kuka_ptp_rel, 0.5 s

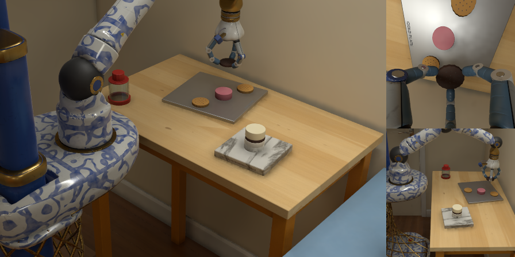R joints -6 50 -11 64 9 67 -82, 650 3 101, 0 0 -100, 23 97 0, 50, tips 0 -34 137, 29 16 137, -28 16 137. Torso joints 544. Base. Camera -833 -1160 983, 64 57 -52, 67 -74 2

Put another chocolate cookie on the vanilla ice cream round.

PTP_REL {A1 6.60, A2 -11.91, A3 -1.33, A4 19.15, A5 -0.60, A6 -7.17, A7 -16.50}
GRIP(35.5)
